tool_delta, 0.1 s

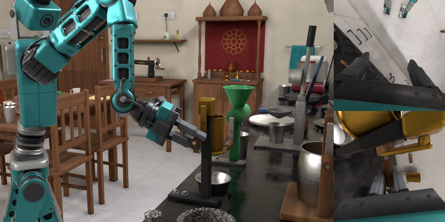R 77 263 927, 89 44 -11, 42 -89 -18, 21. L -160 50 1419, 0 100 0, -38 0 93, 94. Camera 456, 0 20 98, 100 1 0

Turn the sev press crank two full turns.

R498505508500500500479 L500500500
